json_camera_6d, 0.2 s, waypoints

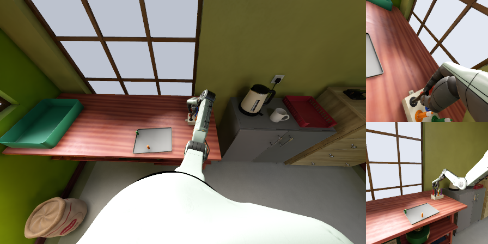R 68 -78 970, 0 63 78, -54 -65 53, 2, tips 20 41 148, 22 70 150, 8 54 76, -13 52 68. Camera 1650, 0 -62 -79
{"arm": {"position": [0.068, -0.078, 0.970], "rotation": [-0.842, 0.419, -0.341, -0.540, -0.654, 0.530], "gripper": 0.002, "thumb": [0.020, 0.041, 0.148], "index": [0.022, 0.070, 0.150], "middle": [0.008, 0.054, 0.076], "ring": [-0.013, 0.052, 0.068]}}

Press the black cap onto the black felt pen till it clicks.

{"arm": {"position": [0.068, -0.074, 0.974], "rotation": [-0.842, 0.411, -0.349, -0.539, -0.653, 0.531], "gripper": 0.000, "thumb": [0.021, 0.056, 0.143], "index": [0.025, 0.054, 0.144], "middle": [0.008, 0.054, 0.076], "ring": [-0.013, 0.052, 0.068]}}
